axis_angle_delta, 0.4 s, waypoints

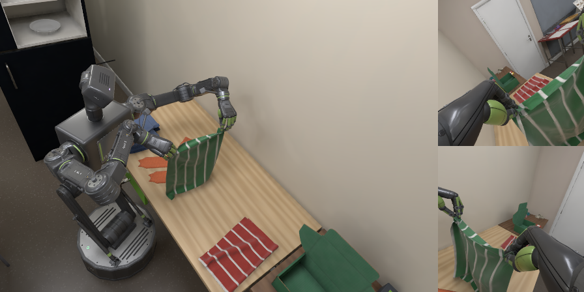R 358 106 1220, 25 52 -82, 96 -5 27, 0, tips 15 41 124, 22 50 126, 5 48 126, -13 47 122, -28 48 109. L 468 363 1223, 17 -26 -95, -77 57 -29, 0, tips 14 -41 125, 22 -50 125, 3 -49 126, -13 -47 122, -28 -49 109. Base. Camera 854 -647 2217, -25 65 -72, 86 48 14

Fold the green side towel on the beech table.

right position: 4.0 -1.8 -1.2; rotation: -0.70 -0.66 -0.28 0.8; thumb: 0.5 3.8 -2.2; index: -0.3 -2.4 -1.2; middle: 0.0 -1.2 -0.7; ring: 0.0 0.1 0.0; little: 0.0 0.0 0.0
left position: 4.0 -1.7 -1.1; rotation: -0.31 -0.95 -0.05 0.8; thumb: 0.7 -3.9 -2.3; index: -0.4 2.3 -1.2; middle: 0.2 1.3 -0.8; ring: 0.0 -0.1 0.0; little: 0.0 -0.1 0.0
base: 0.0 0.0 0.0
